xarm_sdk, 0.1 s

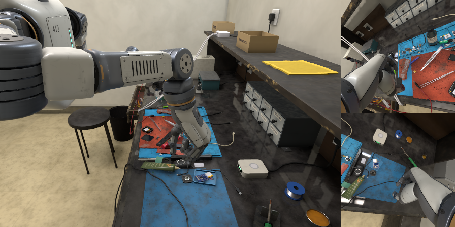R 423 -221 183, -39 11 -91, 88 -23 -41, 8, tips 15 31 124, 16 63 125, 7 44 74, -10 41 66, -21 39 59. L 343 300 114, -1 -1 -100, -91 -42 1, 12, tips 18 -28 106, 18 -65 108, 6 -44 74, -10 -40 66, -22 -39 59. Camera 389 -630 506, 2 89 -46, 100 -2 1
right.set_servo_cartesian([422.8, -220.6, 182.9, -155.8, -0.3, 75.1])
right.set_gripper_position(68)
right.move_thumb(14.7, 30.8, 123.9)
right.move_index(15.6, 63.1, 125.3)
right.move_middle(6.6, 43.8, 74.4)
right.move_ring(-9.9, 40.6, 65.9)
right.move_little(-21.4, 39.4, 59.5)
left.set_servo_cartesian([343.2, 300.1, 114.1, 179.5, -0.3, -65.3])
left.set_gripper_position(103)
left.move_thumb(17.7, -27.8, 106.1)
left.move_index(17.9, -65.3, 107.7)
left.move_middle(6.4, -43.6, 73.7)
left.move_ring(-9.8, -40.4, 66.1)
left.move_little(-21.6, -39.4, 59.2)

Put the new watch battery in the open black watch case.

finish()
